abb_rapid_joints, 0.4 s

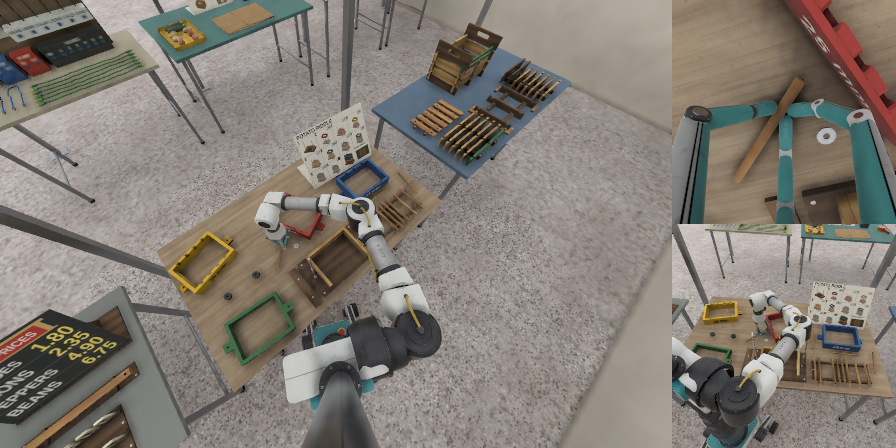R joints 85 4 -98 67 -95 79 -6, 547 130 11, 0 0 -100, -34 -94 0, 10, tips 0 -15 199, 9 6 198, -6 6 199. Torso joints 309. Base. Camera 97 -19 1053, 42 -11 -90, -26 -97 0
MoveAbsJ [85.3,4.1,-97.7,67.1,-95.3,79.0,-5.7], vmax, fine, tool0;
g_MoveTo 9.6;
Set_thumb [0.0,-15.3,199.1];
Set_index [8.5,6.0,198.3];
Set_middle [-5.6,5.6,198.8];
Set_torso [308.9];
Set_base [0.0,0.0,0.0];

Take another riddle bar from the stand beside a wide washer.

MoveAbsJ [85.1,4.0,-97.7,67.0,-95.3,78.9,-5.7], vmax, fine, tool0;
g_MoveTo 16.2;
Set_thumb [0.0,-17.2,199.1];
Set_index [14.5,8.1,199.3];
Set_middle [-13.6,7.6,198.8];
Set_base [0.0,-0.1,0.0];
